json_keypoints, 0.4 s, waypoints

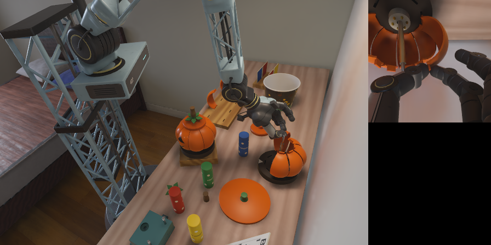R 731 -105 178, 65 2 -76, 23 95 22, 0, tips 0 -13 175, 30 51 178, 0 10 174, -30 50 178. Base. Camera 510 -794 818, -17 75 -64, 99 10 -14
{"arm": {"points": [653.4, -107.4, 269.9, 728.6, -114.9, 176.2, 733.2, -96.0, 180.5], "thumb": [0.0, -12.5, 175.0], "index": [30.3, 50.6, 178.3], "middle": [0.0, 10.2, 174.4], "ring": [-30.3, 50.3, 178.2]}, "base": [0.0, 0.0, 0.000]}

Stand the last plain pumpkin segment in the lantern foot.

{"arm": {"points": [653.4, -107.2, 261.3, 728.6, -114.7, 167.5, 733.2, -95.7, 171.9], "thumb": [0.0, -4.0, 171.4], "index": [30.3, 51.4, 178.8], "middle": [0.0, -1.5, 169.3], "ring": [-30.3, 50.1, 178.3]}}
